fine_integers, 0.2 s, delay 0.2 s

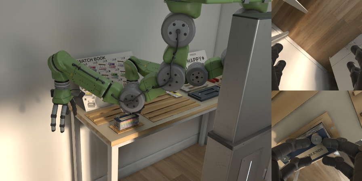R 418 143 61, -6 3 -100, -49 -87 0, 18, tips 19 -17 131, 18 17 130, -18 17 131, -18 -17 130. L 382 509 143, 0 0 -100, -72 69 0, 126, tips 18 72 147, 18 -72 147, -18 -71 147, -18 71 147. Base. Camera -591 863 711, 74 -55 -39, -58 -82 4
41753,14292,6059,-30242,7861,1047,1850,1870,-1735,13082,1842,1715,13036,-1842,1699,13071,-1842,-1684,13023,38167,50946,14338,12358,-28863,67,12610,1840,7172,14663,1842,-7182,14680,-1842,-7113,14672,-1842,7127,14693,0,0,0

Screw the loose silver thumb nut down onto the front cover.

41597,12786,6002,-31126,-5072,1100,1836,1869,-1794,13001,1842,1732,13046,-1842,1722,13083,-1842,-1648,13027,38157,50952,14343,12358,-28863,51,12610,1840,7166,14666,1842,-7174,14687,-1842,-7076,14682,-1842,7120,14699,0,-3,-1
